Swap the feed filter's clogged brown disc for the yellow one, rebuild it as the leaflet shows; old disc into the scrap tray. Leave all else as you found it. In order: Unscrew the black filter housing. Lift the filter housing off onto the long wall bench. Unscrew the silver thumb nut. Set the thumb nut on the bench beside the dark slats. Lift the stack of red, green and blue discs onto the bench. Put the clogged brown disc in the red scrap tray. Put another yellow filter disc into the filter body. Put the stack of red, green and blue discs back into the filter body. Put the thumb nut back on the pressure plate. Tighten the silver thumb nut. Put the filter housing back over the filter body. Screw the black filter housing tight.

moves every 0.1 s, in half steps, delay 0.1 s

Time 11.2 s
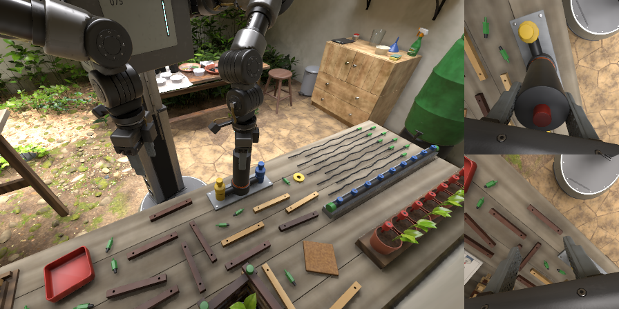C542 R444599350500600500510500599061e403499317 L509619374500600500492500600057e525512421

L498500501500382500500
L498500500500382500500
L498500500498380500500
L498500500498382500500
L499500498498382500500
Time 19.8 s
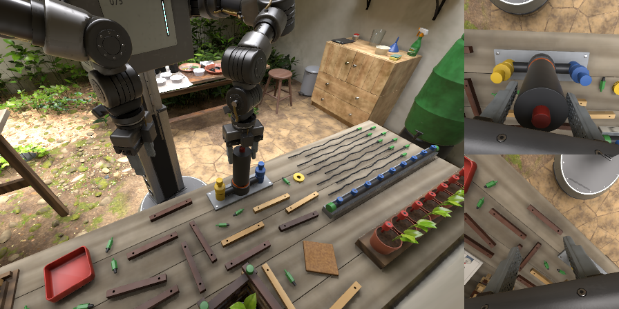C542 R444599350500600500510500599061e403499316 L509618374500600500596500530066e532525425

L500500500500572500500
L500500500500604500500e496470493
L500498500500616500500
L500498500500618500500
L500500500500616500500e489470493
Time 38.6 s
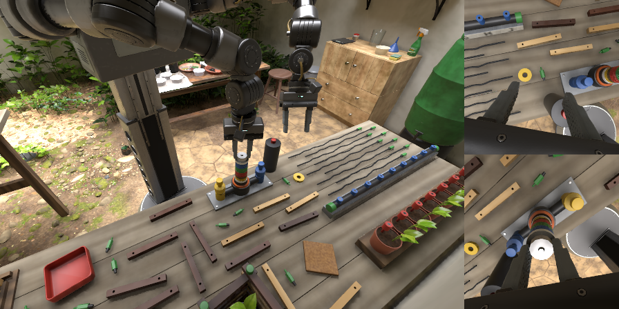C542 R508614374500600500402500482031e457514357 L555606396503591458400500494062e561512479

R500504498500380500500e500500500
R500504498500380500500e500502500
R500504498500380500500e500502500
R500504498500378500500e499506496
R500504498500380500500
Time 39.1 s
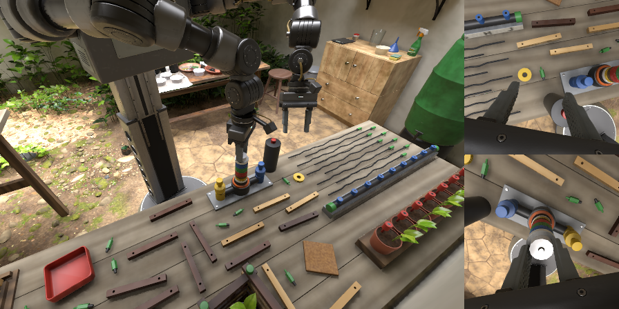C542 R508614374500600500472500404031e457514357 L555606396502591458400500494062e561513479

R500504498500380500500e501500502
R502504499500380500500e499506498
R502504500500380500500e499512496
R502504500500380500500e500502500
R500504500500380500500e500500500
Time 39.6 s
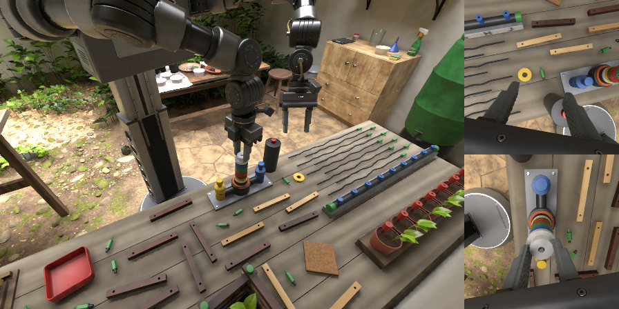C542 R508614374500600500574500432031e457514357 L555606396502591458400500494062e561513479

R500504500500380500500e500500500 L500500500
R500504500500380500500
R500504500500390500500
R500504502500432500500
R500504502500476500514
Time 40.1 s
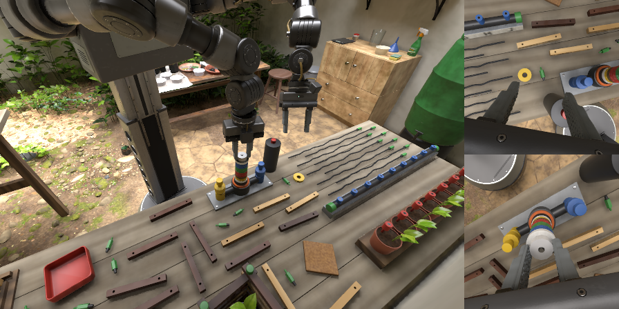C542 R509614374500600500596500529031e458511359 L555606396503591458400500494062e561512479

R500504502500496500509
hold
hold
R500502500500510500500
R500500500500554500500
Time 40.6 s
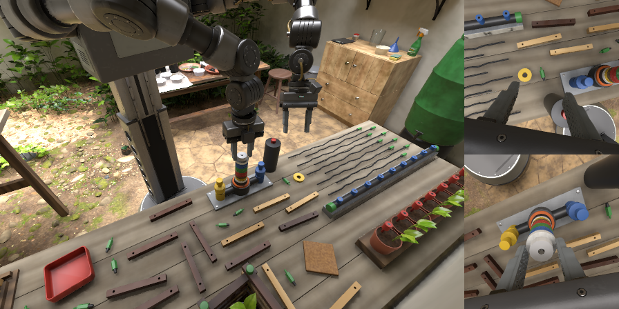C542 R509614374500600500595500532040e458510359 L555606396502591458400500494062e561513479

R499500498500598498500
R498500500500616498500
R498500500500618500500
R500500500500618500500
R500500500500618500500
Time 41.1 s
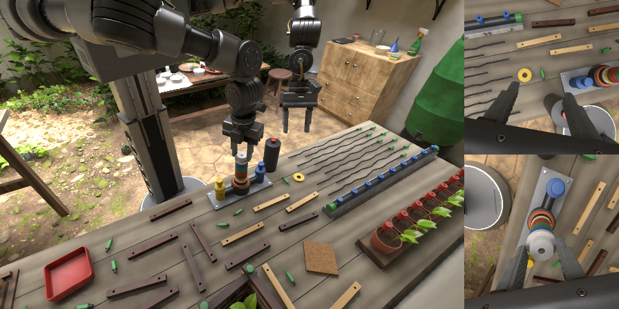C542 R508614374500600500582500443040e456517355 L555606396502591458400500494062e561512479

R500500500500616500500
R500500500500618500500e499520496
R498500500500618500500e500504498
R500500500500618500500e502500500
R500500502500620500500e502500500
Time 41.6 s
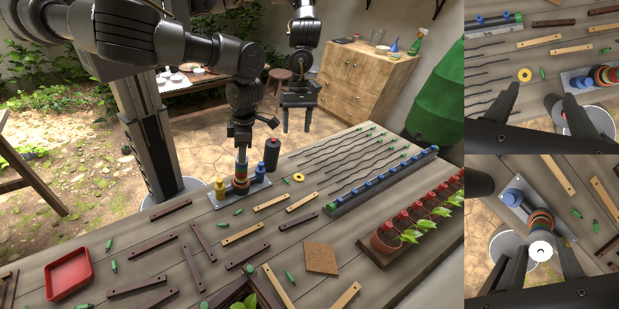C542 R508614374500600500486500401040e456523354 L555607396502591458400500494062e561513479

R500500502500620500500e502498500
R500500500500620500500e502498500
R500500500500618500500e502500500
R500500500500618500500e502498500
R500500500500618500500e502500499
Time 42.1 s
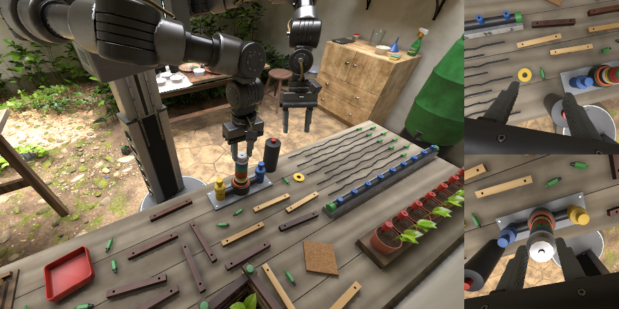C542 R509615374500600500405500469040e456523354 L555606396502591458400500494062e561512479

R500498500500618500500e500504498
R498498500500618500500e498498500
R498500500500620500500e500496500
R500500500500620500500e502502499
R500500502500618500500e502502499
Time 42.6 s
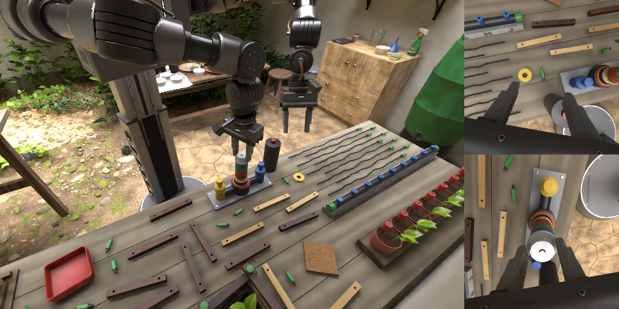C542 R508615374500600500430500571040e456522354 L555607396502591458400500494062e561512479

R500500500500618500500e502498499
R498500500500618500500e500500498
R500500500500608500500e502498500
R500500500500564500500
hold
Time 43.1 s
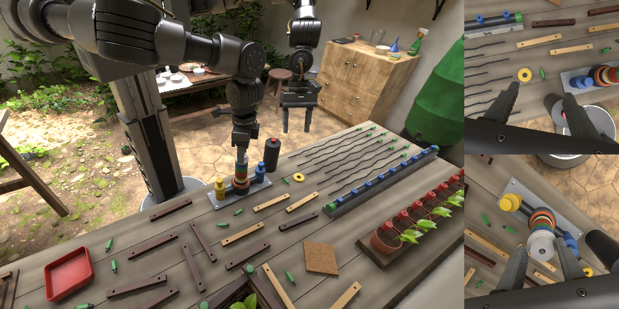C542 R509615374500600500525500597040e456522354 L555606396502591458400500494062e561513479

hold
R498500500500500500460
hold
hold
hold
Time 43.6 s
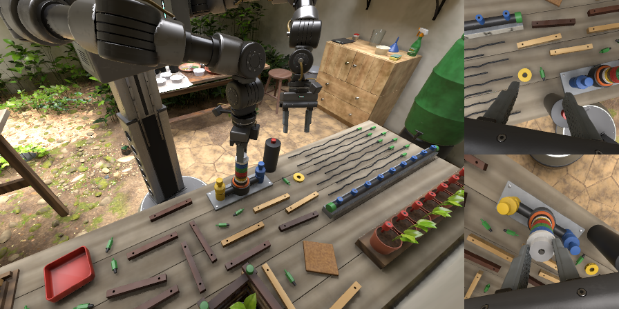C542 R508615374500600500528500596031e456523354 L555606396502591458400500494062e561513479

hold
R500498500500468500500
R500498500500422500500
R500498500500392500500e506468512
R500498500500382500500
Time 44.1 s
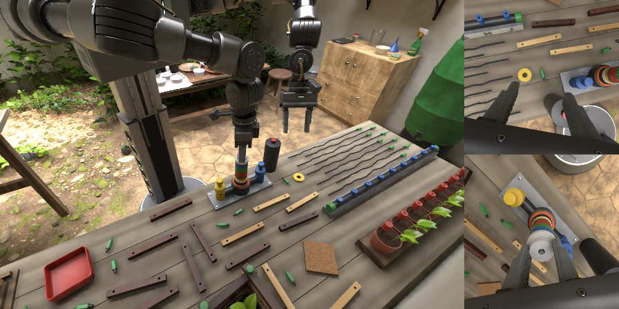C542 R508615374500600500491500600031e456521354 L555606396502591458400500494062e561513479

R500498500500380500500
R500498500500380500500
R500498500500380500500e503488507
R500498500500382500500e500500500
R500498500500382500500e500500500
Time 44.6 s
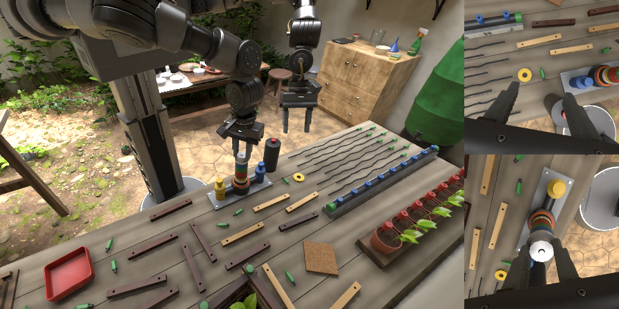C542 R508614374500600500407500536031e457514357 L555607396502591458400500494062e561512479

R500498500500382500500e500498500
R500498500500380500500e499500498
R500498500500380500500
R500498500500380500500e500492502
R500498500500382500500e499500498
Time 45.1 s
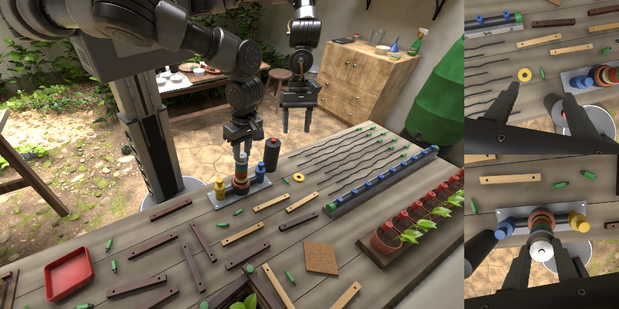C542 R509614374500600500427500432031e457514357 L555606396502591458400500494062e561513479

R500498500500382500500e499506496
R500498500500380500500e499500498
R500498500500380500500e500498500
R500498500500380500500e499498498
R500498500500382500500e499498498
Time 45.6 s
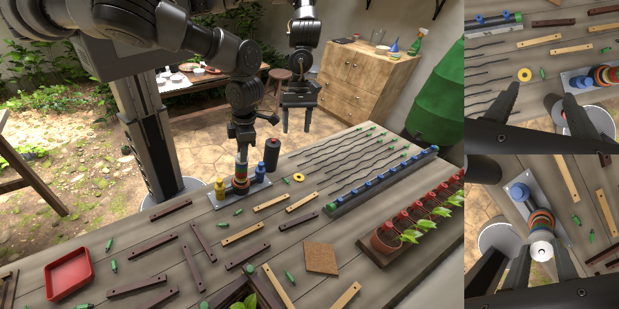C542 R509614374500600500528500404031e457514357 L555606396502591458400500494062e561513479

R500498500500382500500e499500498
R500498500500382500500e499500498
R500498500500380500500e499498498
R500498500500380500500e500498500
R500498500500382500500
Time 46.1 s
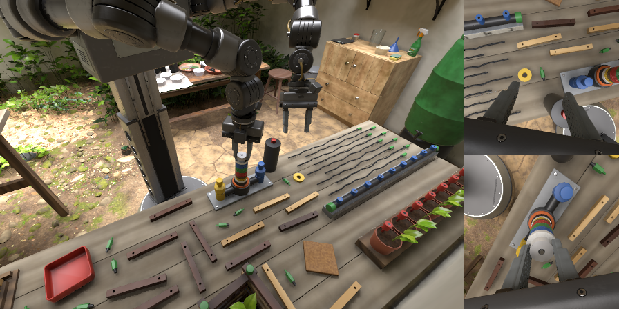C542 R508614374500600500598500482031e457514357 L555606396502591458400500494062e561512479

R500498500500412500500
R500498500500458500514
R500498500500490500510
hold
hold
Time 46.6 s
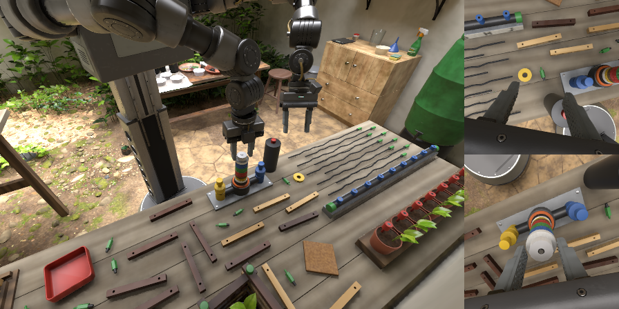C542 R509614374500600500594500533042e457511358 L555606396502591458400500494062e561512479

R498500500
R500500500500532500500
R500500500500580500500
R498500500500608500500
R498502500500618500500
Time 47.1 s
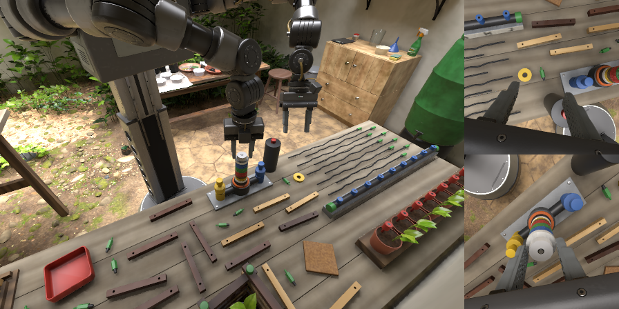C542 R509614374500600500600500495041e457513357 L555606396502591458400500494062e561512479

R500500498500620500500
R500500500500620500500
R498500500500620500500
R498500500500618500500e497514493
R500500500500618500500e500500500
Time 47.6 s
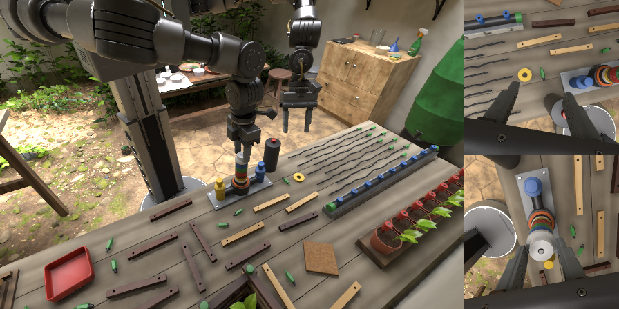C542 R508614374500600500540500408041e456522354 L555606396502591458400500494062e561512479

R500500502500618500500e502498500
R500498502500618500500e500502500
R500498500500618500500e500498500
R498504500500618500500e502500500
R500500500500618500500e500500502
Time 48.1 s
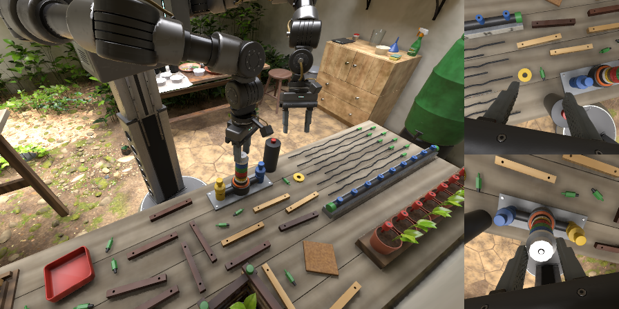C542 R508615374500600500436500423041e455522353 L555607396502591458400500494062e561513479

R502496500500618500500e502500500
R498502501500618502500e503504503
R500498500500620500500e502498500
R500500500500620500500e502496500
R498500500500620500500e500496502
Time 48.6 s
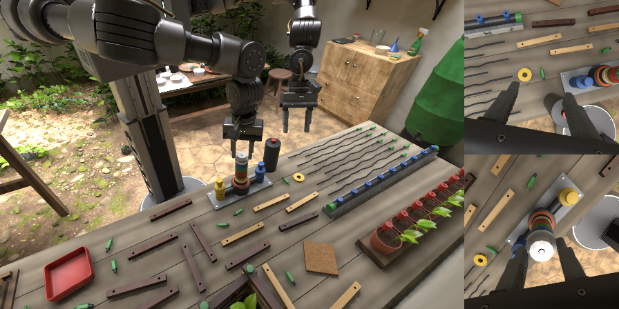C542 R509614374500600500403500524041e456522354 L555606396502591458400500494062e561513479

R498500500500618500500e500502498
R500498498500620500500e500502498
R500500500500618500500e502500499
R500500502500618500500e502498500
R500500500500620500460e500502500
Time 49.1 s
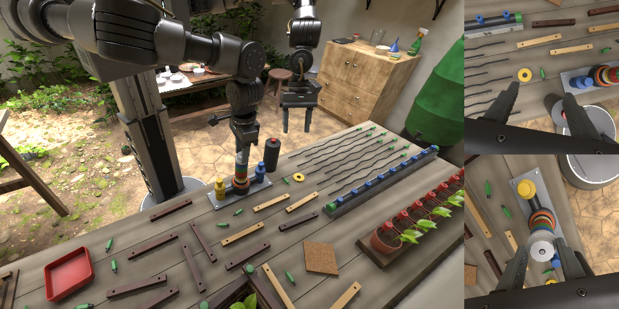C542 R508614374500600500478500598041e456522354 L555607396502591458400500494062e561513479

R500500500500588500500
R498500500500540500500
hold
hold
R500498500500468500500
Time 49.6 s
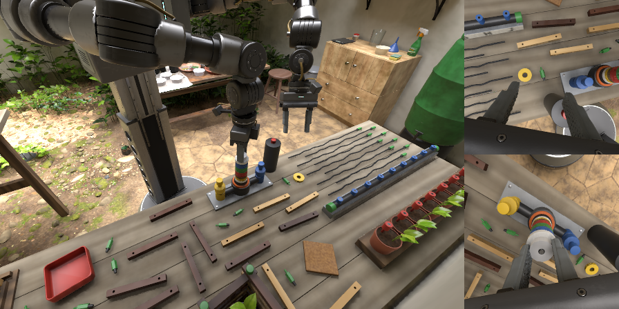C542 R509614374500600500528500596029e456523354 L555606396502591458400500494062e561513479

R500498500500422500500
R500498500500392500500e504468507
R500498500500382500500
R500498500500382500500
R500498500500380500500
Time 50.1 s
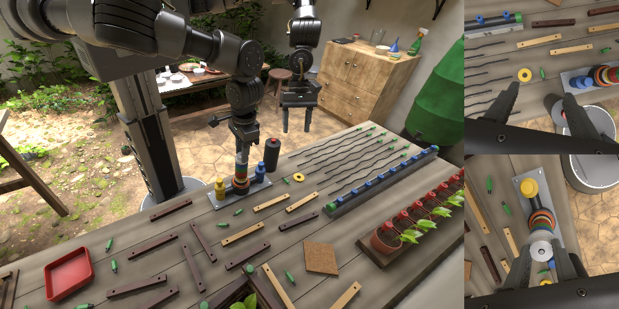C542 R509614374500600500449500586029e456518355 L555606396502591458400500494062e561512479

R500498500500380500500
R500498500500380500500e501488504
R500498500500382500500e499500498
R500498498500380500500e500498500
R500498498500382500500e500498500
